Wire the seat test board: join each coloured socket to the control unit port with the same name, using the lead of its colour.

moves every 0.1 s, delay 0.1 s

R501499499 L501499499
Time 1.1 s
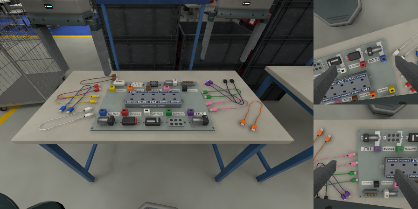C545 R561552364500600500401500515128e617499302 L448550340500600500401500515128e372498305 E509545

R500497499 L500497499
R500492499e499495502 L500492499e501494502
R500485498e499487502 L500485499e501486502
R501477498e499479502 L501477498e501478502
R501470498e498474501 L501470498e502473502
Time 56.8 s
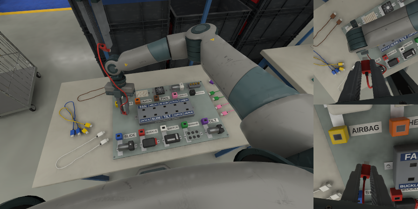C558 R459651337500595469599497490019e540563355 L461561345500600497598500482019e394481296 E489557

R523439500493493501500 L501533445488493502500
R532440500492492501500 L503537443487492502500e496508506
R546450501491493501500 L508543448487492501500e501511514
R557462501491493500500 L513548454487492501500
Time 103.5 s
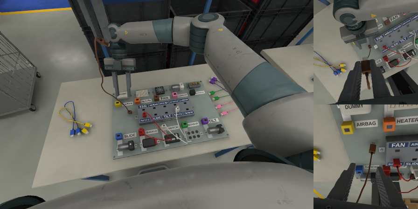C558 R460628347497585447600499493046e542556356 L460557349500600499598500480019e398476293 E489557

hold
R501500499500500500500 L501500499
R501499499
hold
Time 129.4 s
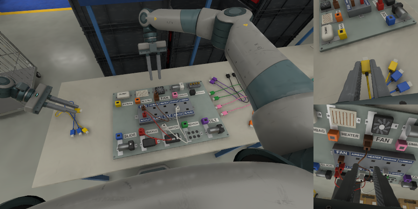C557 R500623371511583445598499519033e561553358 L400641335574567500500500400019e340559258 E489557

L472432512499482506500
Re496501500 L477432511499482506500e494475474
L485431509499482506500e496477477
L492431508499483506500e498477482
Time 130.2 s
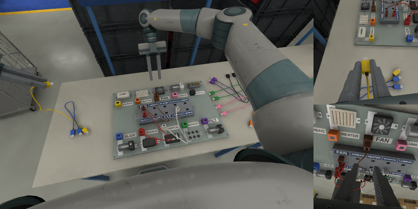C557 R500624372511583446598499519033e561553358 L388596342558577525539500408019e336543241 E489557

L498431506497482505500
L498433506497482505500
L497438506497482505500
R501497499501500500503 L497443506496482505500
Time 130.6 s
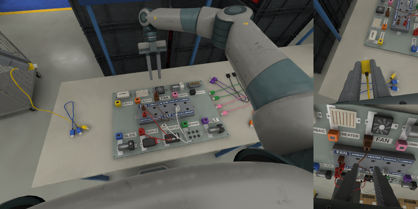C557 R500623372511583445598499519033e561552358 L386575345548581533557500418019e336537240 E489557

R500488498501501500500 L496450505496482505500e506473514
R496476496501503500500 L496454505496482505500
R486464490501505500500 L495457505495482505500
R474458482501507500505 L495458504495482504500
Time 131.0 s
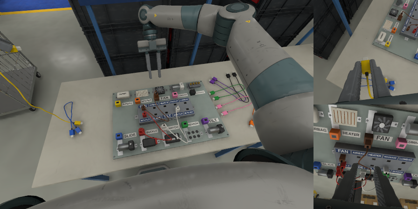C558 R499619371510584446599499517036e562550358 L385559346537585537572500430019e338530243 E489557

R459467474501507500500 L495457504495483504500
R447481467500508501500 L495455504495483504500
R440497463500508501500 L494452504495482504500
R438507463500509501504 L494450503495482504500
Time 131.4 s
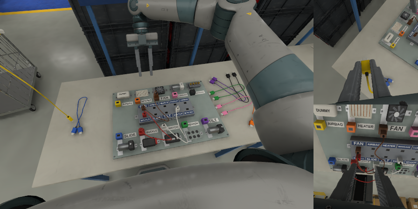C557 R489610365507584446599499510041e558545358 L383548348527588539582499443019e340522248 E489557

R440518463501509501500 L495447503494482504500e518462520
R444527465501509501500 L495447502494482503500e520460520
R455536470501508501500 L495450502494482503500
R466541478501507501500 L494455501494483503500
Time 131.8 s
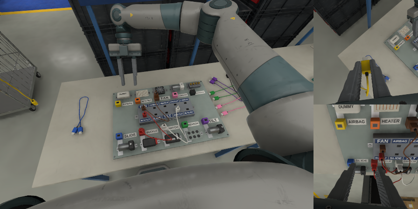C557 R467616353501585447600499500045e548548357 L380530350516592537593499463019e345511253 E489557

R478539485501506501500 L495464501495485502500
R487532491 L497473500496488502500
R493520494500503501500 L499483500498492501500
R497510497
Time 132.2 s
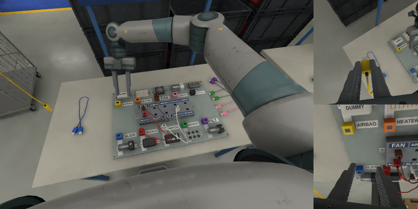C558 R460628348497585447600499494045e542555356 L378519350508594533598499478019e351501258 E489557

hold
L501498498
hold
hold
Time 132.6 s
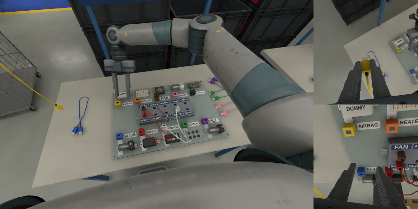C557 R459630348496585447600500493045e541557356 L378518350507594533598500480019e352500259 E489557

R502499499
hold
hold
hold
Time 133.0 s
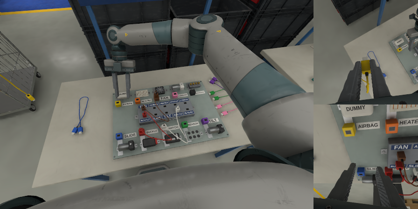C557 R459630348496585447600500493045e542557356 L378518350507594533598500480019e352500259 E489557

hold
hold
hold
hold
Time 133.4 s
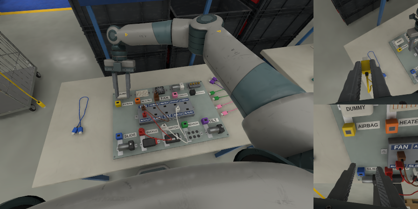C557 R459630348496585447600500493045e542557356 L378518350507594533598500480019e352500259 E489557

hold
hold
hold
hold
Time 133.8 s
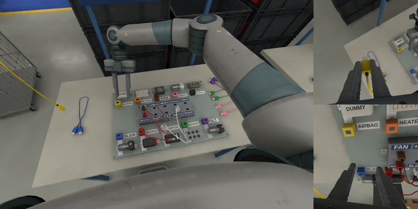C557 R459630348496585447600500493045e542557356 L378518350507594533598500480019e352500259 E489557

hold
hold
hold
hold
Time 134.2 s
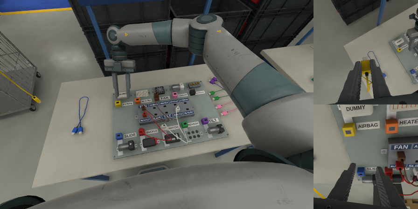C557 R459630348496585447600500493045e542557356 L378518350507594533598500480019e352500259 E489557

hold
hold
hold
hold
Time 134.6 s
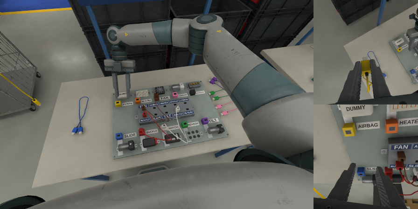C557 R459630348496585447600500493045e542557356 L378518350507594533598500480019e352500259 E489557

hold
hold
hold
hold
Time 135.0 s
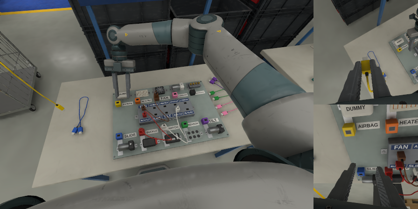C557 R459630348496585447600500493045e542557356 L378518350507594533598500480019e352500259 E489557

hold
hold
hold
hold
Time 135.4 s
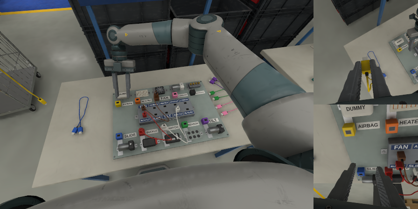C557 R459630348496585447600500493045e542557356 L378518350507594533598500480019e352500259 E489557

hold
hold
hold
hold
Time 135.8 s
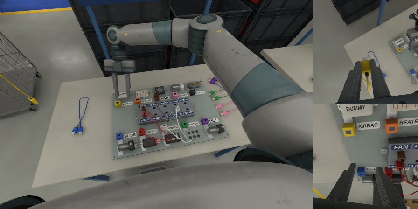C557 R459630348496585447600500493045e542557356 L378518350507594533598500480019e352500259 E489557

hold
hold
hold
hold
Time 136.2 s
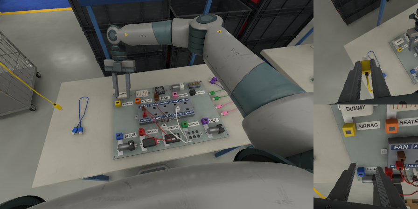C557 R459630348496585447600500493045e542557356 L378518350507594533598500480019e352500259 E489557

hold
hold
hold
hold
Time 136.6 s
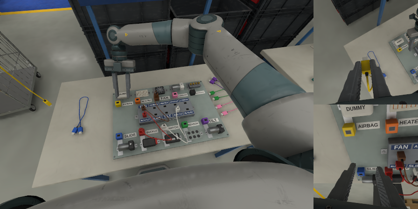C557 R459630348496585447600500493045e542557356 L378518350507594533598500480019e352500259 E489557

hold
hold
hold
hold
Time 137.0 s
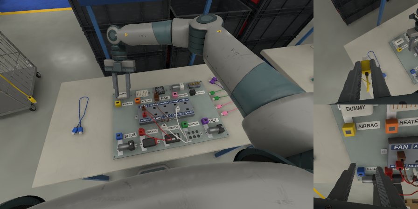C557 R459630348496585447600500493045e542557356 L378518350507594533598500480019e352500259 E489557

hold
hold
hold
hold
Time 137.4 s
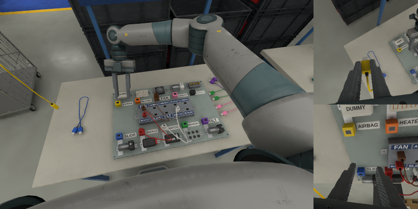C557 R459630348496585447600500493045e542557356 L378518350507594533598500480019e352500259 E489557

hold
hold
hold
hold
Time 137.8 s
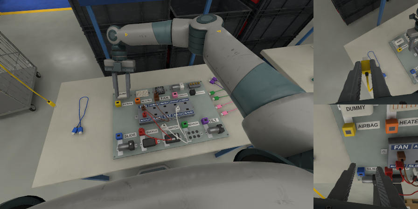C557 R459630348496585447600500493045e542557356 L378518350507594533598500480019e352500259 E489557

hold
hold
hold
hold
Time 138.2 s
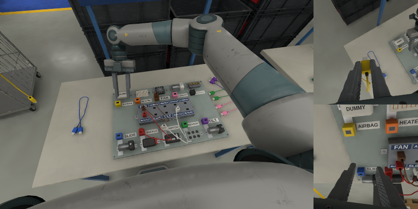C557 R459630348496585447600500493045e542557356 L378518350507594533598500480019e352500259 E489557

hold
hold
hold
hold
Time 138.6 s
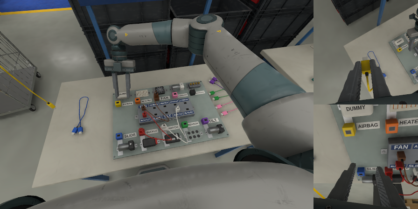C557 R459630348496585447600500493045e542557356 L378518350507594533598500480019e352500259 E489557

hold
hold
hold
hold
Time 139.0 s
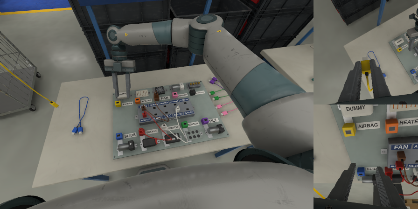C557 R459630348496585447600500493045e542557356 L378518350507594533598500480019e352500259 E489557

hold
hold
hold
L503500499499500501500
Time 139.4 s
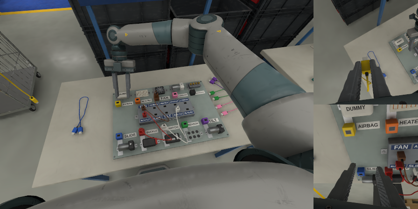C557 R459630348496585447600500493045e542557356 L378518350507594533598500480019e352500259 E489557

L506502499
L510510499497500501500
L515517499496500501500
L520517499496500501500
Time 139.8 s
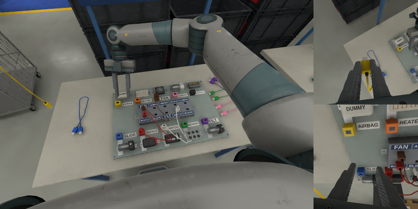C557 R459630348496585447600500493045e542557356 L379520350506595532598500480019e352500259 E489557

L524511499496500501500
L530505498496500500500
L535501498495500500500e513488515
L541501498495500501500
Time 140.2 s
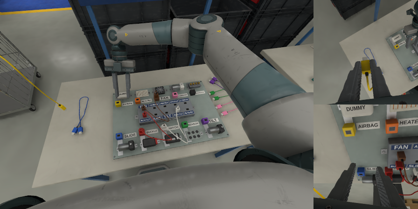C558 R459630348496585447600500493045e542557356 L387524350505596527598500480019e354499262 E489557

L546500498495500501500
L551500498496500501500
L556501498496500500500
L560501498496500500500e525482525
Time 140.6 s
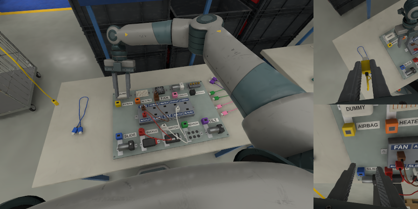C558 R459630348496585447600500493045e541557356 L401524350504597522598500481019e358495267 E489557

L564502498495500500500e529480527
L567501498496501501500
L569502498496501501500
L567502498496500501500
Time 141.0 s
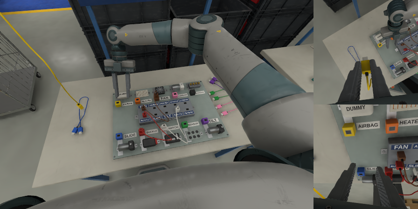C558 R459630348496585447600500493045e541557356 L420525350503598518598500480019e367489274 E489557

L564502498495500500500
L558502498495500500500
L554501498495500500500e537487525
L549502498496500501500
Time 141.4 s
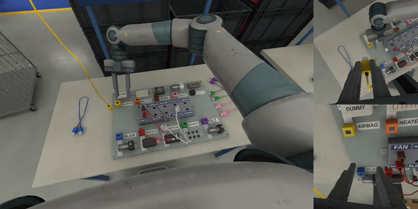C558 R459630348496585447600500493045e541557356 L437526350503599513598500480019e377483283 E489557

L544502498496500501500
L539502498496500501500
L534504498496500500500
L528517499496500500500
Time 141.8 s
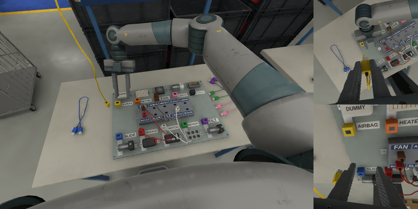C558 R459630347496585447600500493045e541557356 L453527349501600508598500480019e388479289 E489557

L522531499496500500500
L517543499495500501500
L512547499496500501500e504516519
L508547498496500501500e501516517
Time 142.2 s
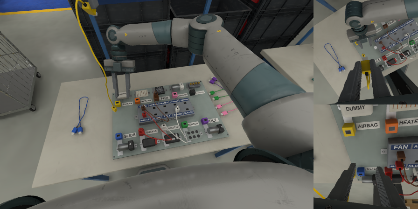C558 R459630348496585447600500493045e541557356 L459537349501600503598500481019e392481295 E489557

R501499501 L504545498
R499499511 L502540498498500500500
R497499519 L501536498
R499499508 L500530498
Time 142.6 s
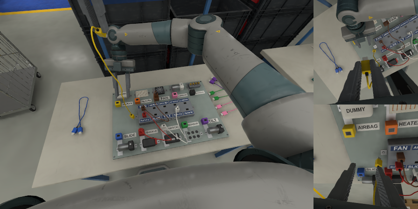C558 R458630349496585447600500493045e540557356 L461551349500600500598500480019e392486299 E489557

R502499491 L500523499
R504499483 L501514499
hold
R503499493 L502502498
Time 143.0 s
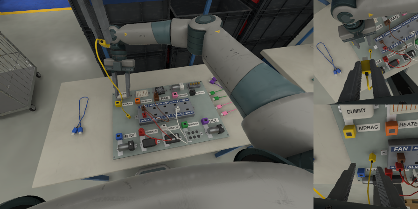C558 R459630348496585447600500493045e540557356 L461558349500600499598499481019e391490301 E489557

hold
hold
hold
hold
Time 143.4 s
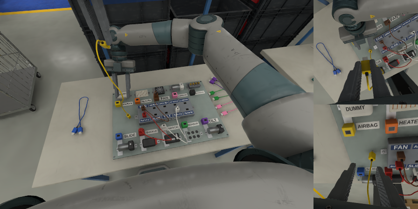C558 R459630347496585447600500493045e541557356 L461559349500600499598500481019e390490301 E489557

hold
hold
hold
hold
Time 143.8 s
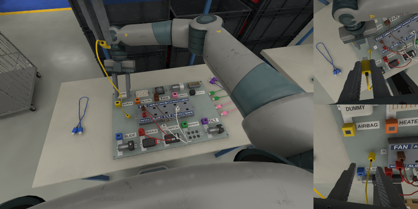C558 R459630347496585447600500493045e541557356 L461559349500600499598500481019e390490301 E489557

hold
hold
hold
R503503496501504500500
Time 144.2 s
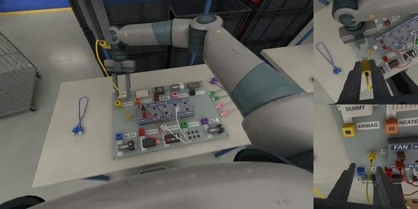C558 R459630347496585447600500493045e541557356 L461559349500600499598500481019e390490301 E489557

R506508493501508500500
R511516488502514499500
R515522485502519499500
R516526482503522499500e540506503
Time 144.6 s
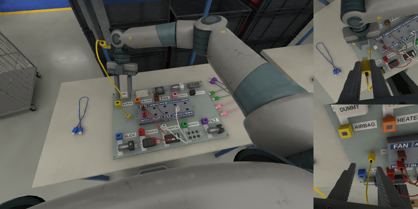C558 R461633345492586449599499483045e545558357 L461559349500600499598499481019e390490301 E489557

R515528481503524499500e539506502
R511530481503524499500e531505501
R507531481502523499500e524508500
R502532481502519499500e513511499
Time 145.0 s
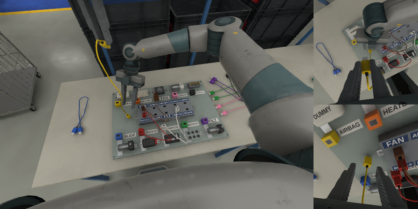C558 R464641341482587455592499462045e557559357 L461559349500600499598500481019e390490301 E489557

R498531482501513499500e504516498
R495527485
R495522488
R496514492
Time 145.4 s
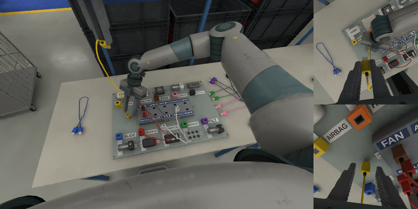C558 R464651335476588460585499447045e560563357 L461559349500600499598500481019e390490301 E489557

hold
hold
R500500499500500500460
R501499499500500500460
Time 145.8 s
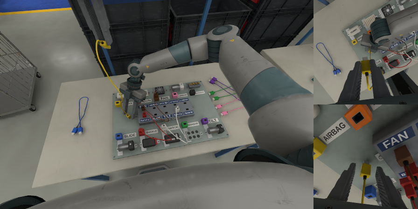C558 R463655334476588460584499446045e559565357 L461559349500600499598500481019e390490301 E489557

R501499499500500500464
hold
hold
hold
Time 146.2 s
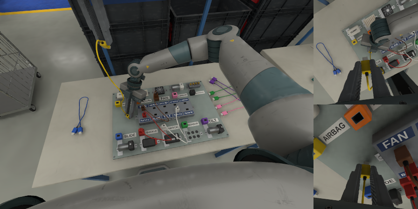C558 R463655334476588460584499446019e559565357 L461559349500600499598500481019e390490301 E489557

hold
R500499499
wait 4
R500499499
hold
hold
R501489499
R502477500500499500500 L500500499
R504459501499494501500 L496509499498499501500
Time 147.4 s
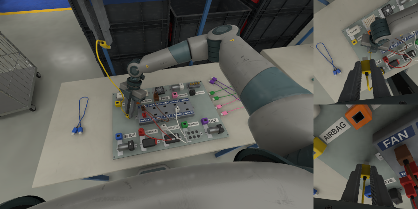C558 R463654334476588460584499446019e559565357 L461559349500600499598500481019e390490301 E489557

R506446501498487501500 L490521499495497501500
R510437503497483502500 L481539500491494502500
R515435504497480501500 L474553501487492502500e493532517
R525440508497479501500 L470562501485491502500e492538520
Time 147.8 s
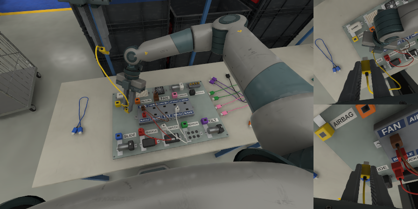C557 R465638335480587455590499457019e560558358 L457566350499600493599500484019e389493303 E489557

R536448511496479501500 L470567501484491502500e493542521
R548460515496479501500 L471568501484491502500
R557473518496479501500 L474570501484491501500
R561490520496479501500 L479570503484490501500
